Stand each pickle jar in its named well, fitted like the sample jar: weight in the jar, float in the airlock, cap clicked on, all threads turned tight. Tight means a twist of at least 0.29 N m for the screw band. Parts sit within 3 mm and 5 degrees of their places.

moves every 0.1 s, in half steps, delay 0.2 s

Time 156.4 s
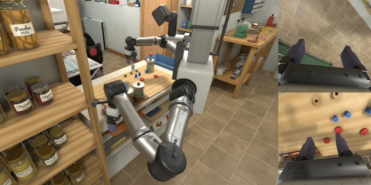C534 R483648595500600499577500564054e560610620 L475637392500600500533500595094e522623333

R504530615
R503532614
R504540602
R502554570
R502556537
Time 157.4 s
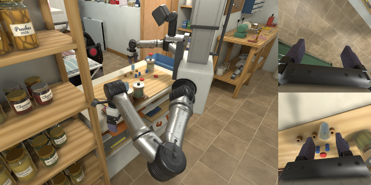C534 R485664629500600500577500564054e566617623 L475637392500600500533500595094e522623333

R499550498
R501562497
R501556497500500500491
R500546500
R498538501
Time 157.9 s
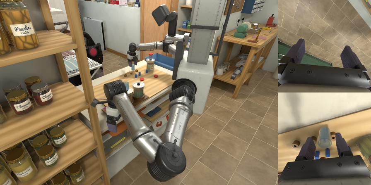C534 R485674629500600500577500564054e566621623 L475637392500600500533500595094e522623333

R500522500
hold
hold
R500500500500500500475
hold
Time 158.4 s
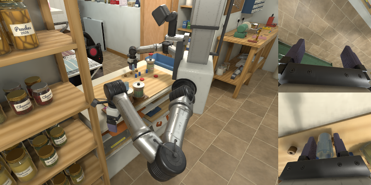C534 R485680629500600500577500563045e566623622 L475637392500600500533500595094e522623333

R500500500
hold
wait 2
R499464498
R501428488
R503420461
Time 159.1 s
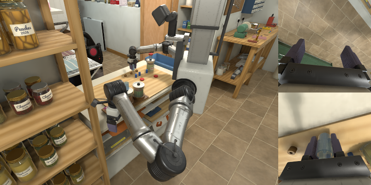C534 R485679629500600500577500563033e566622622 L475637392500600500533500595094e522623333

R510442429
R512460404
R514468394500500500500e504482500
R513474392e492482497
R513474392e487484495
